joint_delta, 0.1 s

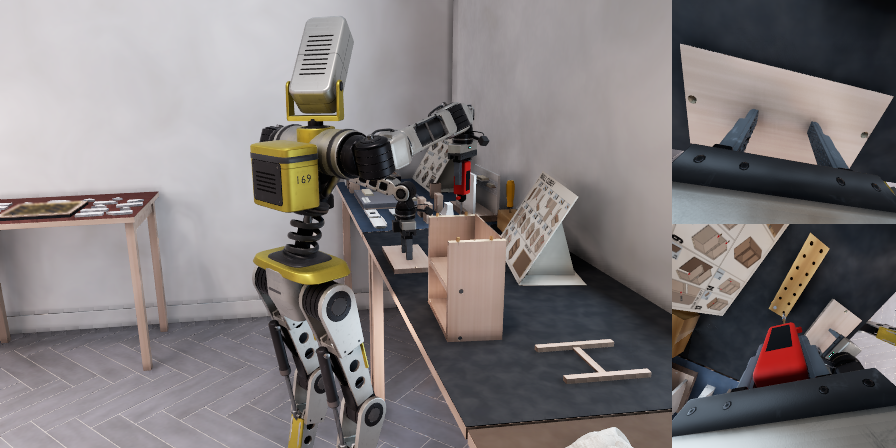R joints 104 1 -112 41 -64 86 115, 583 -52 1069, 1 0 -100, -98 -20 -1, 42. L joints 70 21 -98 86 71 -73 34, 441 58 828, 3 -2 -100, -56 -83 0, 70. Torso joints 466. Base. Camera -920 -1290 1432, 60 76 -25, 78 -63 -3

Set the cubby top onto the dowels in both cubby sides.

R500496501492501504497490 L487503490498498504499501 T499 B500500500
